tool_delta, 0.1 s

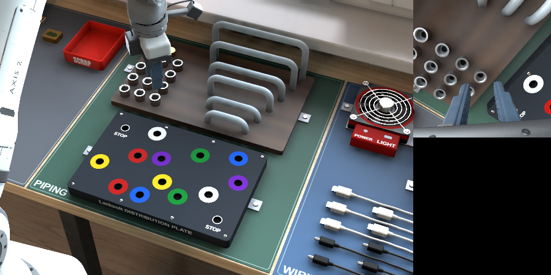R -111 862 940, 0 100 0, 34 0 -94, 30. Camera 939, -1 74 67, 100 1 0

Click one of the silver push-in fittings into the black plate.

R498498522
